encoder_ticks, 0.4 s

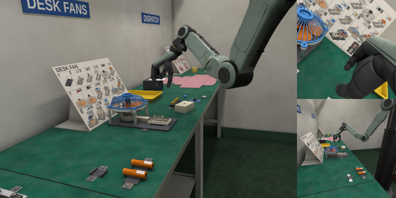R joints 44 22 100 27 -95 -39, 558 -315 935, 0 1 -100, 100 7 0, 24, tips 19 25 149, 20 84 150, 8 52 90, -13 49 79. Torso joints 664. Base. Camera 180 750 1156, 38 -89 -25, -92 -38 -6
2549,2295,3190,2354,969,1606,24,19,25,149,20,84,150,8,52,90,-13,49,79,664,0,0,2048

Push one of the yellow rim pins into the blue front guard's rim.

2629,2303,3109,2367,1018,1533,17,20,31,149,20,79,150,7,52,90,-13,49,79,664,0,0,2048
